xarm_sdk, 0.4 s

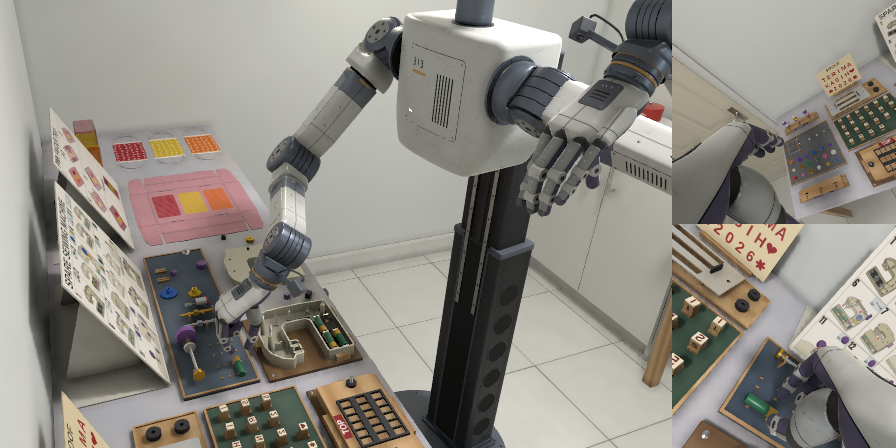R 562 18 57, -1 0 -100, 99 -13 -1, 8, tips 15 30 125, 15 63 126, 7 43 74, -10 40 66, -21 39 59. L 320 473 535, 0 0 -100, -100 0 0, 96, tips 15 12 123, 21 -106 124, 4 -106 125, -13 -107 122, -28 -104 102. Base. Camera 939 921 859, -48 -74 -48, -85 53 4
right.set_servo_cartesian([561.9, 17.9, 57.3, -179.5, 0.0, 82.5])
right.set_gripper_position(74)
right.move_thumb(15.1, 30.1, 124.7)
right.move_index(15.3, 63.4, 125.5)
right.move_middle(6.6, 43.5, 73.9)
right.move_ring(-9.8, 40.4, 65.9)
right.move_little(-21.5, 39.3, 59.4)
left.set_servo_cartesian([320.4, 473.0, 534.7, -180.0, 0.0, -89.9])
left.set_gripper_position(850)
left.move_thumb(15.0, 12.0, 123.1)
left.move_index(21.1, -105.7, 124.2)
left.move_middle(4.0, -106.2, 125.3)
left.move_ring(-12.6, -106.9, 121.5)
left.move_little(-28.2, -104.4, 102.2)
base.move(0.0, 0.0, 0.0)

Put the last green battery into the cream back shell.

right.set_servo_cartesian([568.4, 16.8, 51.4, -180.1, -0.2, 81.2])
right.set_gripper_position(76)
right.move_thumb(15.2, 29.8, 124.8)
right.move_index(15.7, 64.3, 125.5)
right.move_middle(6.5, 43.5, 74.0)
right.move_ring(-9.9, 40.5, 65.9)
right.move_little(-21.5, 39.4, 60.0)
left.set_servo_cartesian([319.9, 472.8, 534.8, -180.0, 0.0, -89.9])
base.move(0.1, 0.1, 0.0)
